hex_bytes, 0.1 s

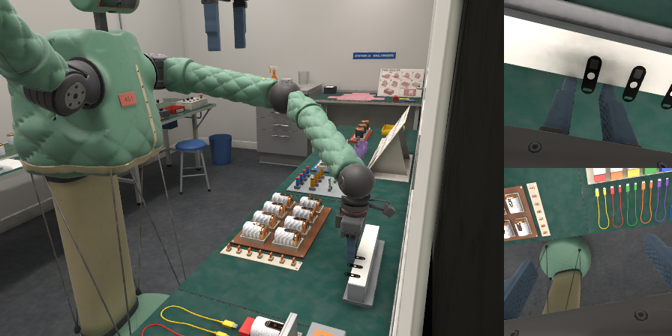R -44 9 719, 0 100 0, -33 0 -94, 110. L 249 555 867, 0 100 0, -40 0 -92, 25. Camera 624, -1 33 94, 100 3 0

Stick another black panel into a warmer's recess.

800800800800800800000800801800800800800E87
